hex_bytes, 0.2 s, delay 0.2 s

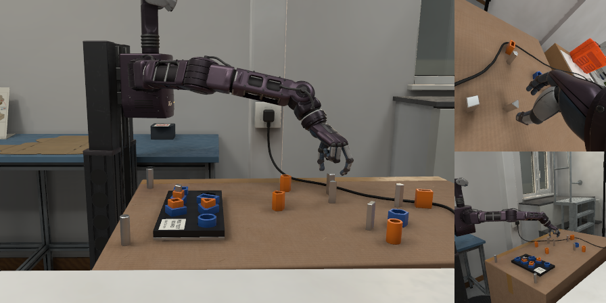R 267 229 989, -1 100 0, 75 1 -66, 46, tips 13 10 105, 20 68 105, 6 68 105, -8 34 56, -18 32 50. Base. Camera 321, 0 19 98, 100 -1 0

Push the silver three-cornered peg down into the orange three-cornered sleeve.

7FA80280C8008008006D1800800800800800800800800800800800800800800800800800800
